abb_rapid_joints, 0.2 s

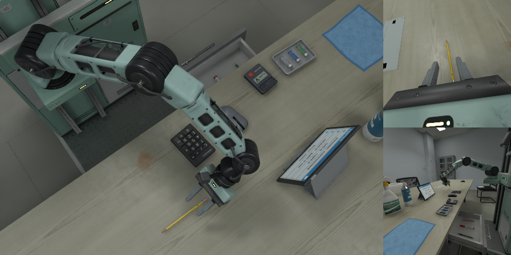R joints -33 64 -15 66 -33 76 -51, 803 -15 818, 1 -77 -64, -100 -1 0, 42. Torso joints 588. Camera 987 -129 2029, -30 19 -94, 60 80 -2
MoveAbsJ [-33.0,63.9,-14.9,66.5,-32.8,76.0,-51.3], vmax, fine, tool0;
g_MoveTo 42.0;
Set_torso [588.5];

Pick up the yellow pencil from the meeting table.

MoveAbsJ [-31.4,64.5,-15.4,70.1,-33.4,71.4,-49.8], vmax, fine, tool0;
g_MoveTo 26.0;
